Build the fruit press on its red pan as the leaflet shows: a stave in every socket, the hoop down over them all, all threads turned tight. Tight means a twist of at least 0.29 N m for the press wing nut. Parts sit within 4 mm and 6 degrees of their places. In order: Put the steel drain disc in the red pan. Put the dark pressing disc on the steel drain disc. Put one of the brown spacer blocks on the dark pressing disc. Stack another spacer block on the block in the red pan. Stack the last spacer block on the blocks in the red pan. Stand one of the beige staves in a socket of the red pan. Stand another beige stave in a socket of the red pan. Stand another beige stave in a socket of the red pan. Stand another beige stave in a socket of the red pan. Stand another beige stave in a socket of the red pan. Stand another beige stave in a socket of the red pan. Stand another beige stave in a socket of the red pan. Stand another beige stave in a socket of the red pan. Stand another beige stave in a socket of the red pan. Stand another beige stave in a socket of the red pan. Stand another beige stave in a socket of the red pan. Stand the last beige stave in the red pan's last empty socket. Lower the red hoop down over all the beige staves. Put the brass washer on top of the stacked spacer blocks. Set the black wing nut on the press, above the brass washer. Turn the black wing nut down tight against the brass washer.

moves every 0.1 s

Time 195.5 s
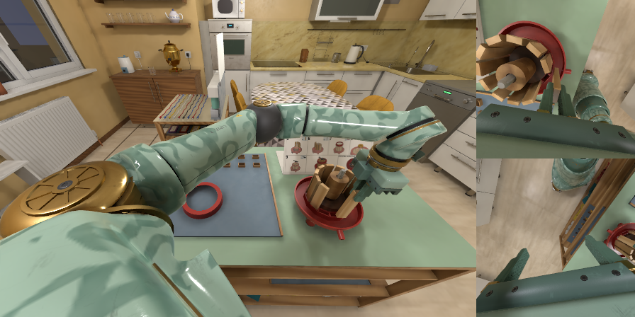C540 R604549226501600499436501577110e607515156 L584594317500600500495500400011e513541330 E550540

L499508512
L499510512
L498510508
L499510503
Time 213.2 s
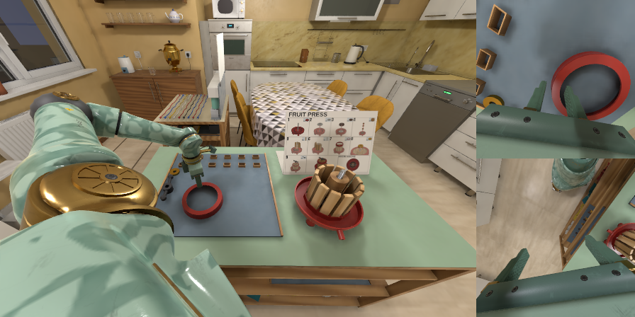C540 R604549226501600499436501577110e607515156 L459631363500600501536500407036e407537330 E550540

L499517497
L500514499
L500510500
hold
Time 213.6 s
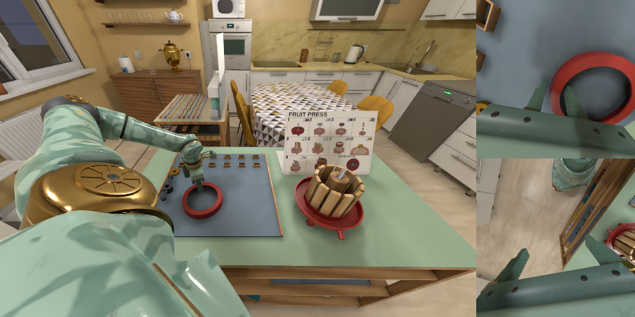C540 R604549226501600499436501577110e607515156 L459637363500600500536500407036e408539332 E550540

L500501499
hold
L500500500500500500492
hold
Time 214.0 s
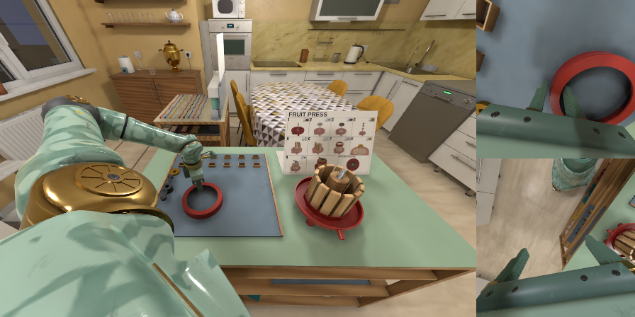C540 R604549226501600499436501577110e607515156 L459637363500600501536500407028e408539332 E550540

L500499500500500500492
L500499500500500500492
L500499500500500500492
L500500500500500500492
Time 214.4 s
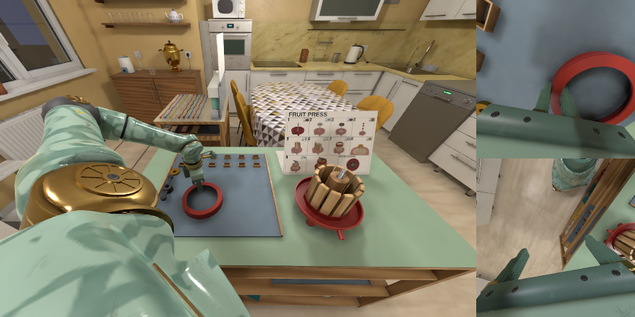C540 R604549226501600499436501577110e607515156 L459637363500600501536501407019e408539332 E550540

hold
hold
L500500499499500500492
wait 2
L500493499
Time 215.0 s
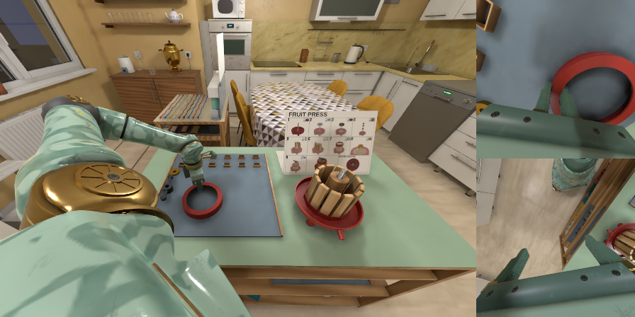C540 R604549226501600499436501577110e607515156 L459637363500600501536501407018e408539332 E550540

L502486499499499500500
L513479496499495499500
L524474492499489499500
L533473490499485500500
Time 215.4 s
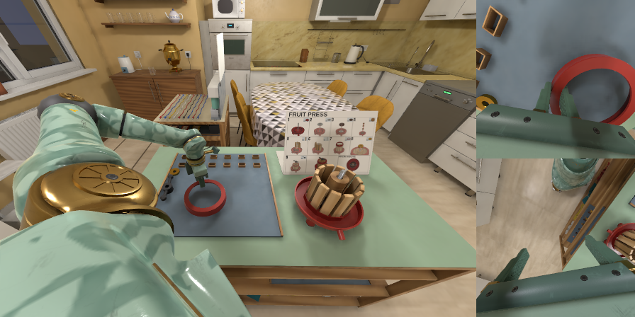C540 R604549226501600499436501577110e608515156 L464629361500600501544501410018e408538331 E550540

L538474489499483500500
L540475488499482499500
L541474487499481499500
L541475487499482499500
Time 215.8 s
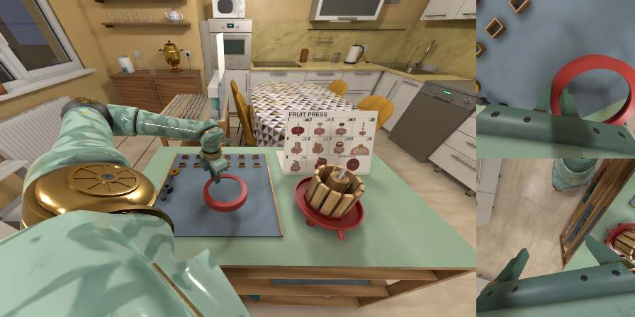C540 R604549226501600499436501577110e608515156 L481618356499600501567501426018e414542336 E550540

L540475488499482499500
L540475488499482499500
L540475488499482499500e530508516
L540475488500482499500e534505516
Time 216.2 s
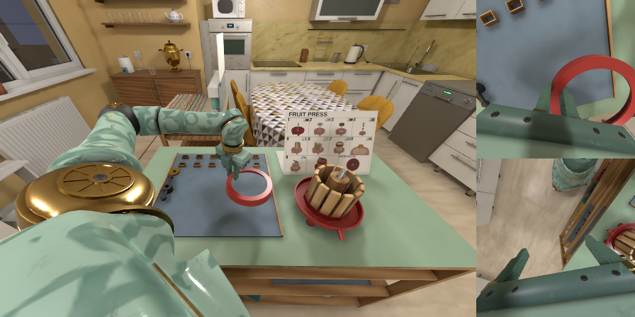C540 R604549226501600499436501577110e607515156 L498608351499600501585501448018e427547344 E550540

L540474488500483499500
L540475487499483498500
L540475488499482498500
L540475488500482499500
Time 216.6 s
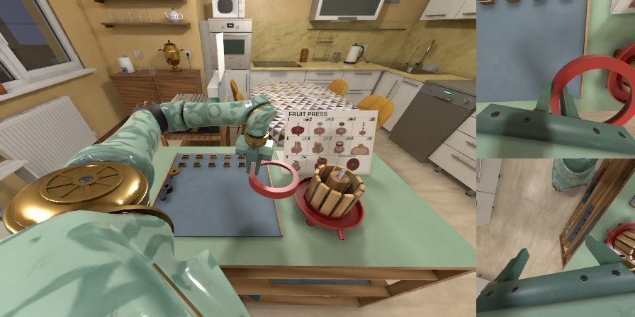C540 R604549225501600499436501577110e607515156 L516597346499600501596501474018e444549349 E550540

L540475488500482499500
L540476488500482498500
L540476488500482498500
L539478488500483498500
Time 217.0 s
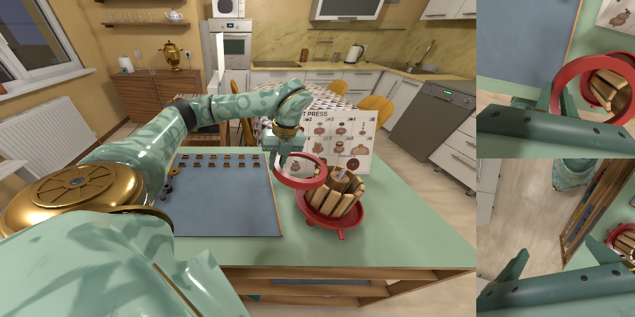C540 R604549225501600499436501577110e607515156 L533587340498600500600502502018e464547351 E550540

L539481488500483498500
L539487488501482499500
L539493488501482499500e538494491
L537498489501484498500e533496490
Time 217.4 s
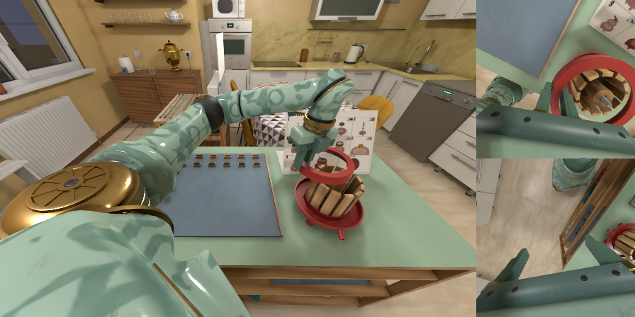C540 R604549226501600499436501577110e607515156 L550582335497600500595503530018e482544348 E550540

L533499490500486497500e528500490
L523500493500489498500e519500493
L514500496501494498500e511499496
L506499499501498498500
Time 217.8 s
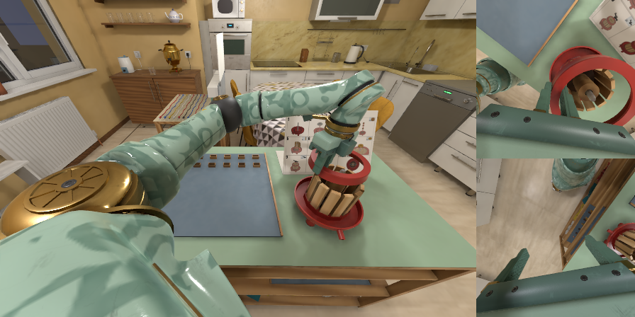C540 R604549225501600499436501577110e607515156 L561582332498600500589502545018e492543344 E550540

hold
hold
hold
L503503499501500500500
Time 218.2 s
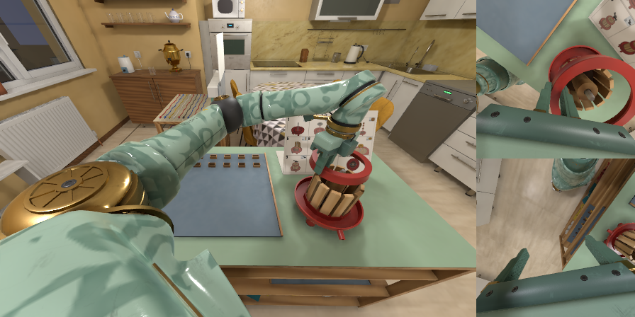C540 R604549225501600499436501577110e607515156 L562582332499600500589501546018e492543344 E550540

L507510499502500501500
L513518498503500502500
L516523498503500503500
L513520498e515502492
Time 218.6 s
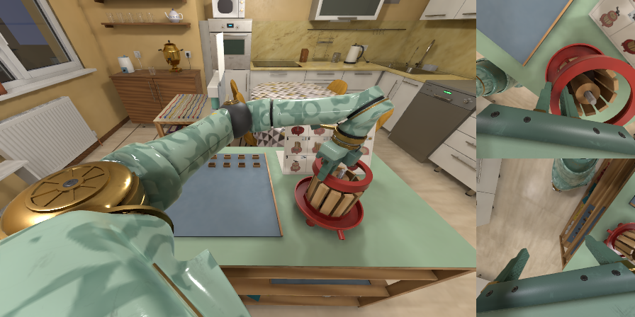C540 R604549225501600499436501577110e607515156 L567590331494600502589505546018e499545341 E550540

L507515499501500500500
L502510499501500499500
L500510499
L500509500
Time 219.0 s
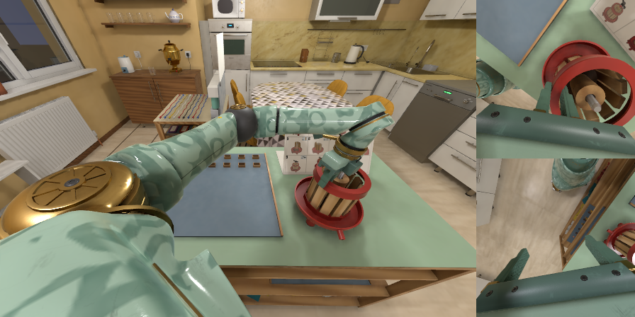C540 R604549226501600499436501577110e607515156 L569597331493600503589505546018e501547339 E550540

L500509500
L499508500
L498511500
L499507500
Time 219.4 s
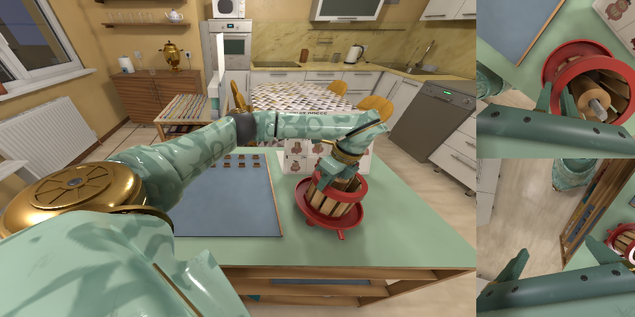C540 R604549226501600499436501577110e607515156 L569601331493600503589504546018e501550339 E550540

hold
hold
hold
L499502500500500501519
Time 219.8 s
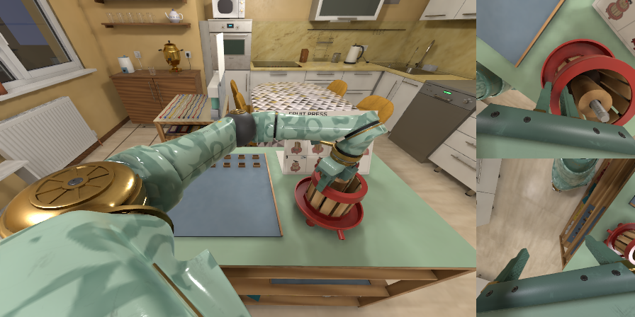C540 R604549226501600499436501577110e607515156 L569601331493600503589504546018e501550339 E550540

hold
hold
hold
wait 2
L500493500
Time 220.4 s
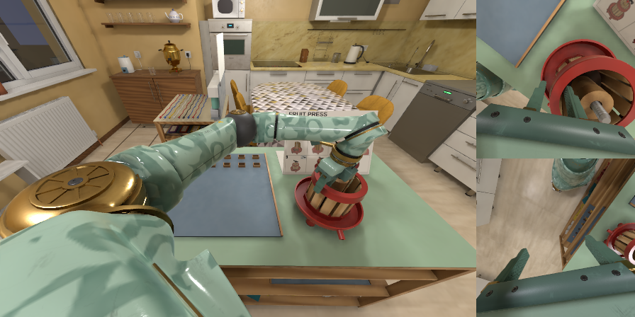C540 R604549226501600499436501577110e607515156 L569602331492600503589505546037e501550339 E550540

L498486500500499499500
L490477504501497498500
L479473509501494497500
L465484513500490499500
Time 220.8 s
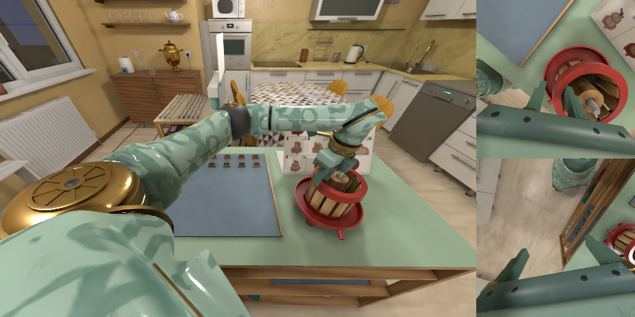C540 R604549226501600500436501577110e607515156 L564593333495600504587502550037e495546343 E550540

L454498517499487502500
L449507518499485504500
L449511518499485505500
L449513518499486505500
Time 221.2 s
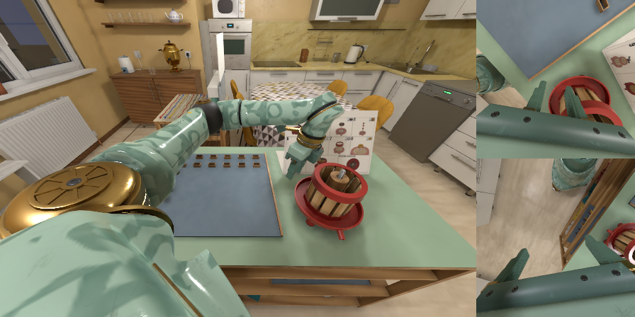C540 R604549226501600499436501577110e607515156 L543595341491600502574506567037e477548349 E550540

L449513518499486504521
L449513518499485504500
L449512518499485505500
L449512518500486505500
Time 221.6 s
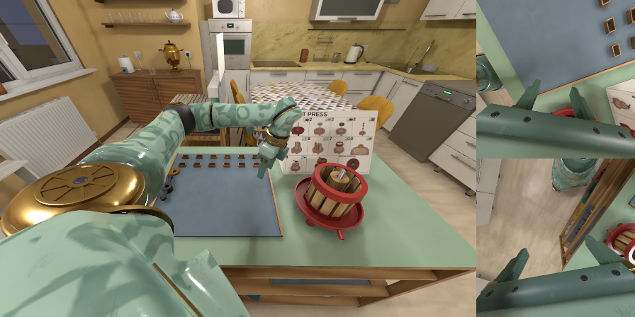C540 R604549226501600500436501577110e607515156 L522600349485599498557510581058e457550351 E550540

L450512518500486505500
L450512518500486505500
L450512518501486505500
L450512518501486505500
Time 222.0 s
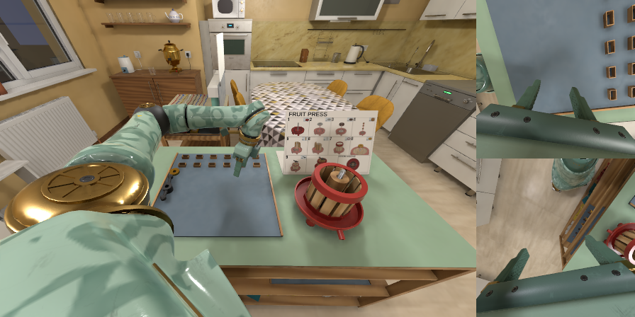C540 R604549226501600500436501577110e607515156 L500606357479598495538513592058e440549348 E550540

L450512518501486505500
L450512518502486505500
L450511518502486505500
L450511518502486505500
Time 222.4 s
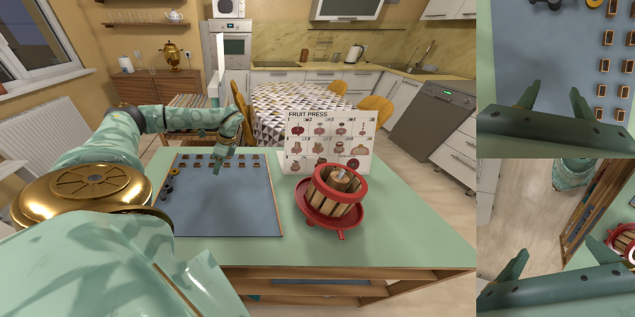C540 R604549226501600500436501577110e607515156 L478612366474596492516513598058e426547343 E550540

L450512518502487505500
L450512518502487505500
L451511518503487506500
L451511518503487506500
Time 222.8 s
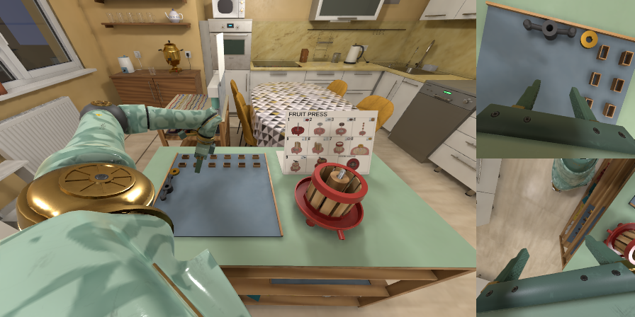C540 R604549226501600500436501577110e607515156 L456617374468594488495510599058e418544339 E550540

L450511518503487505500
L450511518503487506500
L451511518504487506500
L457514516504488505500
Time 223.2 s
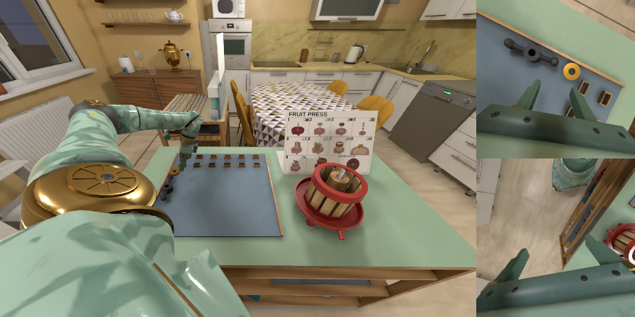C540 R604549226501600500436501577110e607515156 L435622382463592485474505596058e415543337 E550540

L463517513503490504500
L476516509502494503500
L488512505501497502500
L496506502
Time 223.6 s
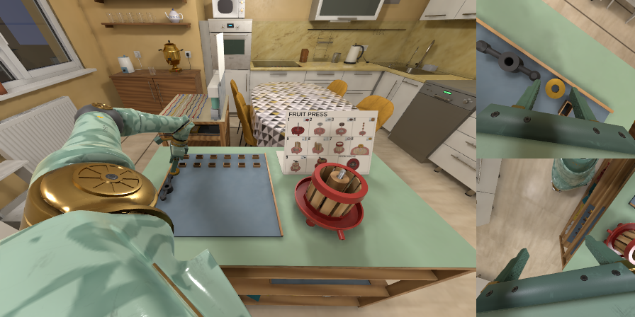C540 R604549225501600499436501577110e607515156 L423629387461590483463501593058e416546338 E550540

hold
hold
hold
hold
L500503500
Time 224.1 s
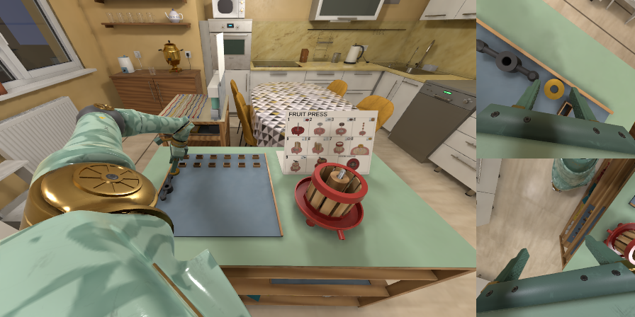C540 R604549226501600499436501577110e607515156 L423630387461590484464501593058e417546338 E550540

L500508500
L500513500
L499516500
L499514499
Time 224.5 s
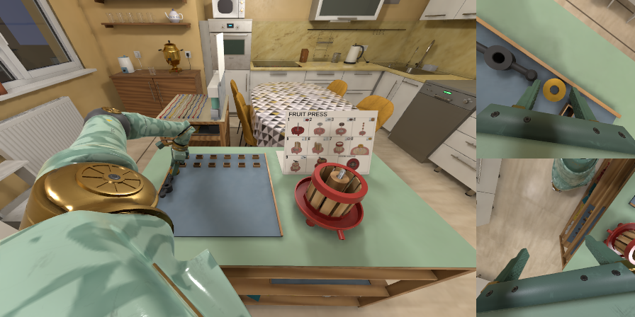C540 R604549226501600499436501577110e607515156 L423636387461590484464501593058e419548339 E550540

L500509500
L500505499
hold
hold
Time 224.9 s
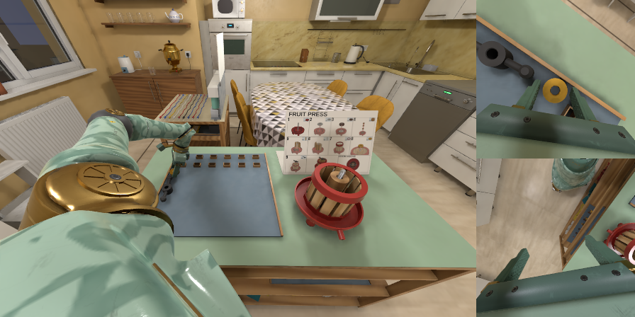C540 R604549226501600499436501577110e607515156 L423637387461590484464501593058e420550339 E550540

L500499500501500500460
L500500500501500500460
L499500500500500500460
L499500500500500500490
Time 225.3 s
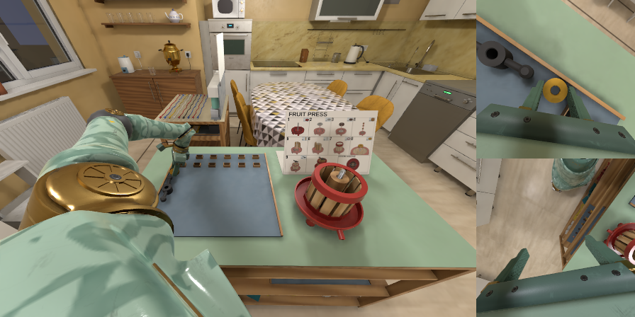C540 R604549226501600499436501577110e607515156 L423637387461591484463501593045e419549339 E550540

L500500500500500500490
L500500500500500500490
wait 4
L500494500
L500486500
L499475499
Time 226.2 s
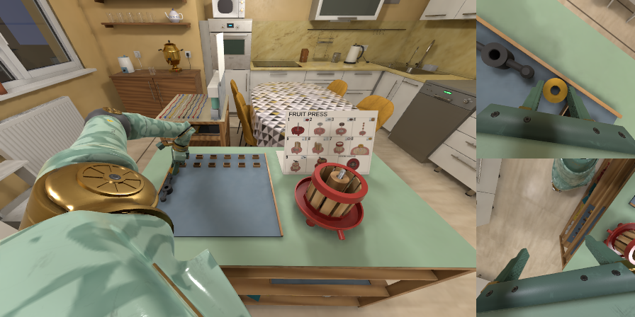C540 R604549225501600499436501577110e607515156 L423635387461591484464500593045e418548339 E550540

L500469499
L500473499
L500483499
L500491500
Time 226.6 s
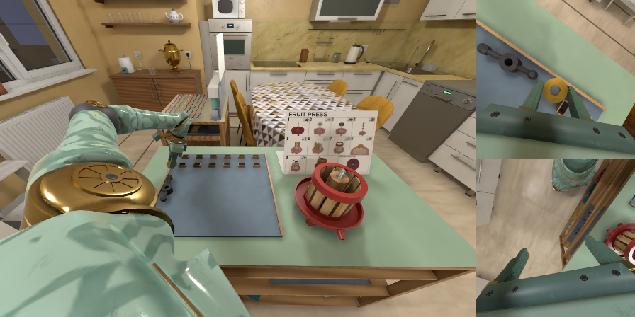C540 R604549226501600499436501577110e607515156 L423624387461591484464500593045e415544337 E550540

hold
hold
hold
B502499500
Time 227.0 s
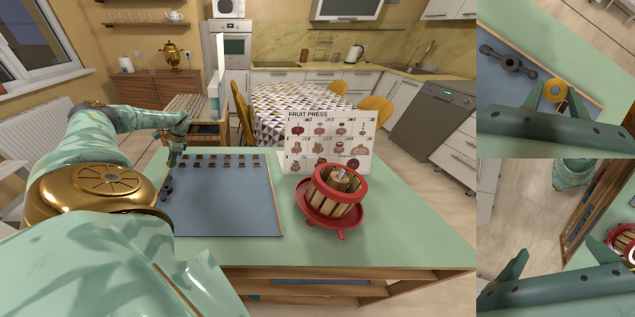C540 R604549226501600499436501577110e607515156 L423623387461591484464500593045e415544337 E550540

B507494500
B513487500
B518482500
B521480500
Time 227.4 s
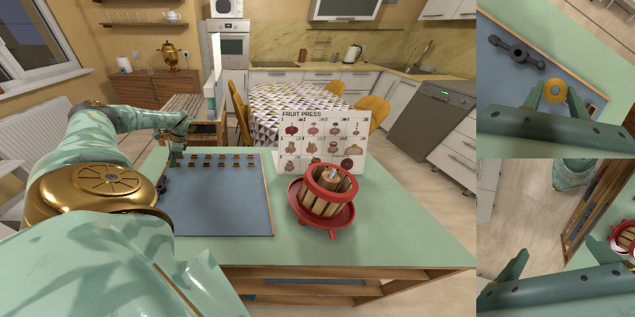C540 R604549226501600499436501577110e606515156 L423623387461591484464500593045e413544337 E550540

B521480499
B518483499
B513488500
hold
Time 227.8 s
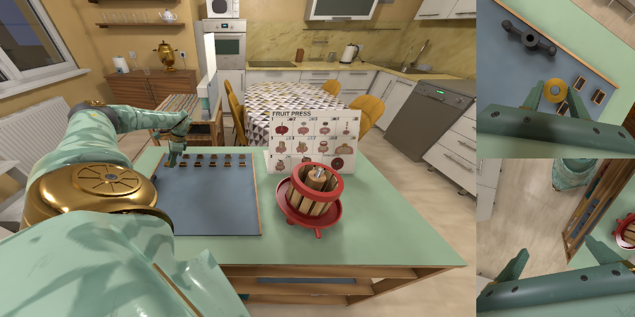C540 R604549226501600499436501577110e606515156 L423623387460590484464500593045e414544337 E550540

hold
hold
hold
hold
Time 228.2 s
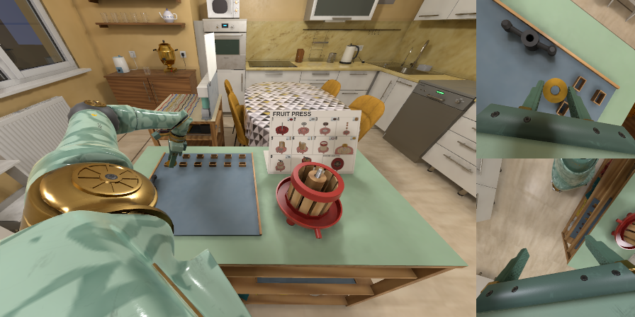C540 R604549226501600499436501577110e607515156 L423623387461591484464500593045e414544337 E550540

hold
hold
L505497498500502500500
L513495495500503500500
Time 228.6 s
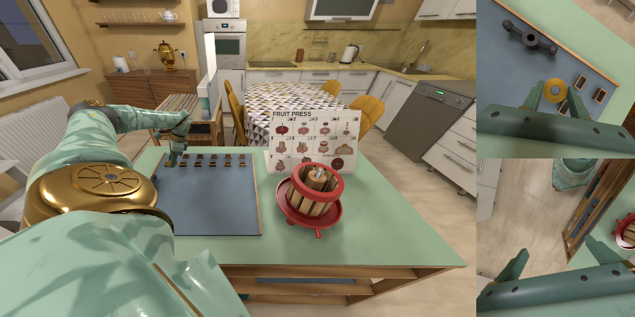C540 R604549225501600499436501577110e608515156 L425623386460591485465500594045e415543336 E550540

L525491490501505500500
L535489485500508500500
L542487481500509500500
L546486479500510500500
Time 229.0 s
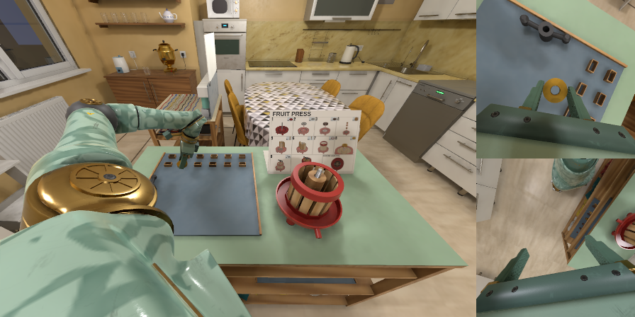C540 R604549226501600499436501577110e607515156 L441618379459591491477499597045e414543336 E550540

L547486478499510500500
L547486478499510500500
L548486478499510500500
L548486478499510500500
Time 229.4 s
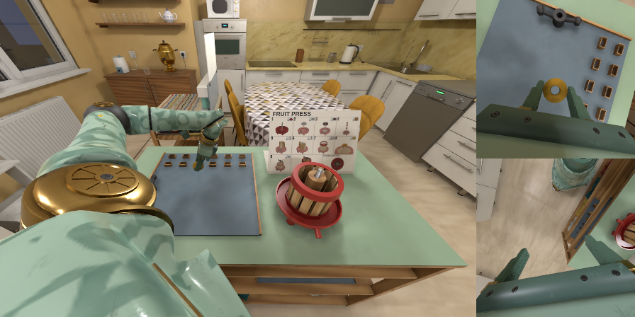C540 R604549226501600499436501577110e607515156 L461611370458591497493500600045e419545340 E550540

L547486478499510500500
L547486478500510499500e529505514
L548486478500510499500e531500514
L548485478499510500500e538496515
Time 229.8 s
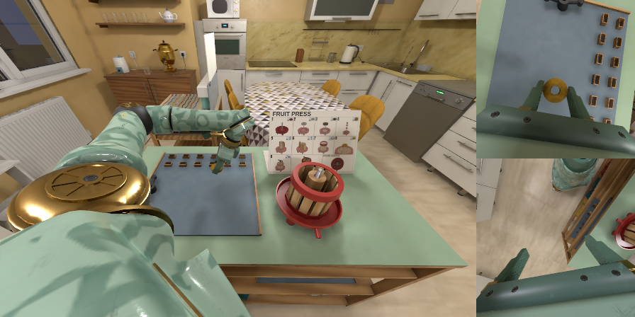C540 R604549226501600499436501577110e607515156 L482605360458591504508500600045e432548346 E550540

L547486478499510500500e541491514
L547485478500510500500e543487512
L548485478500511500500e546484509
L547486478500511500500e547481506
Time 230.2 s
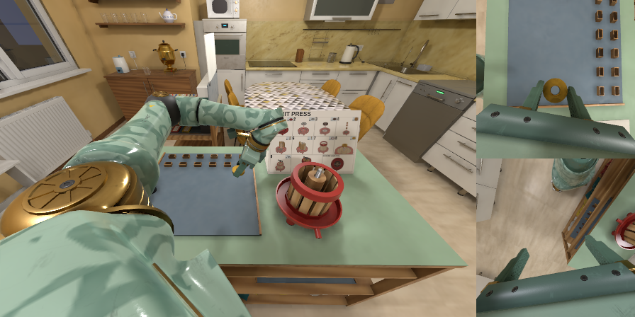C540 R604549226501600499436501577110e607515156 L503599350458590510524500597045e451543351 E550540

L547485478500510499500e548478502
L547485479500510499500e548479498
L548485479499510499500e549480494
L548486478499510499500e550483490
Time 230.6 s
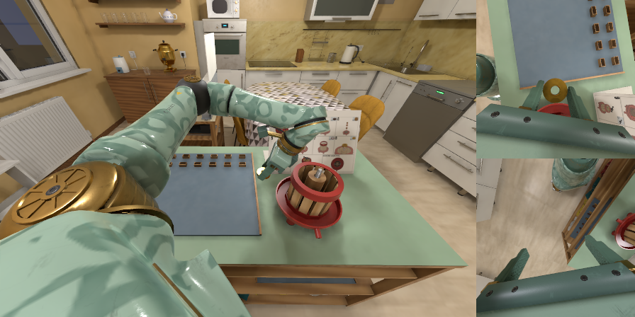C540 R604549226501600499436501577110e607515156 L524593340461590516539500592045e473533350 E550540

L548485478500510499500e547486487
L547485478500510499500e546490484
L547485477500511499500
L547486478500511499500
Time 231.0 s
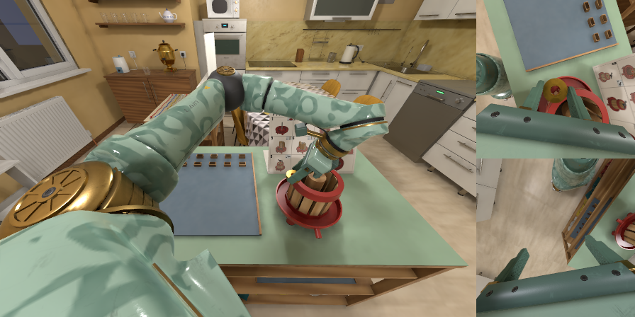C540 R604549225501600499436501577110e607515156 L544586330464590523553500585045e493528342 E550540

L545487479500510499500
L540488481499509499500
L528491487499506499500
L517495493500504500500
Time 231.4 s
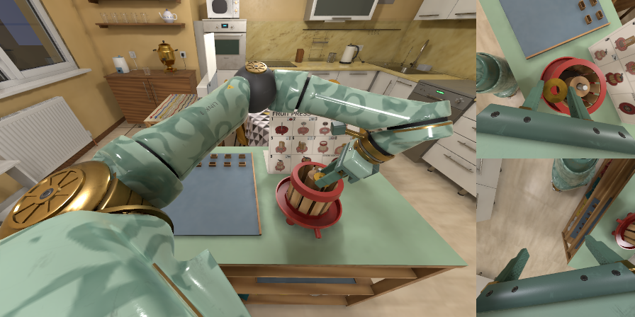C540 R604549226501600499436501577110e607515156 L559582324467591526562500579045e508524332 E550540

L508498497
hold
L499499500500500499500
hold
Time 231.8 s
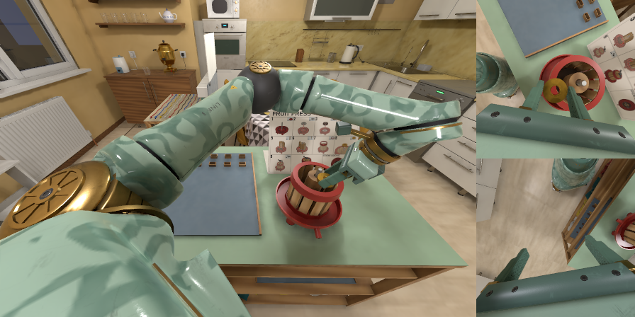C540 R604549225501600499436501577110e607515156 L560582323467591527563500578045e510524331 E550540

hold
L501500505
L503501513
L506503524
